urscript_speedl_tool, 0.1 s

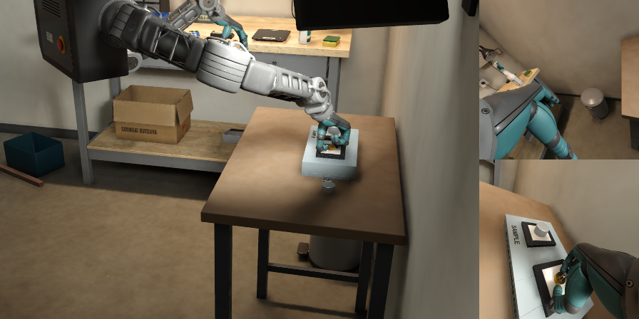R 272 686 1532, -1 100 -1, 86 2 51, 15, tips 17 26 106, 17 69 108, 7 43 74, -10 40 66. L -20 553 2159, 0 100 0, -82 0 -57, 96, tips 15 12 123, 21 -106 124, 4 -106 125, -13 -107 122. Base. Camera 740, 0 42 91, 100 -1 0

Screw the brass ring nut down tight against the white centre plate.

speedl(in_tool([0.000, 0.000, 0.000, 0.00, 0.00, 0.00]), a=5) # right
rq_move(214) # right
set_thumb([0.000, 0.000, 0.000]) # right
set_index([0.000, 0.000, 0.000]) # right
set_middle([0.000, 0.000, 0.000]) # right
set_ring([0.000, 0.000, 0.000]) # right
speedl(in_tool([0.000, 0.000, 0.000, 0.00, 0.00, 0.00]), a=5) # left
rq_move(0) # left
set_thumb([0.000, 0.000, 0.000]) # left
set_index([0.000, 0.000, 0.000]) # left
set_middle([0.000, 0.000, 0.000]) # left
set_ring([0.000, 0.000, 0.000]) # left
set_base([0.000, 0.000, 0.00])
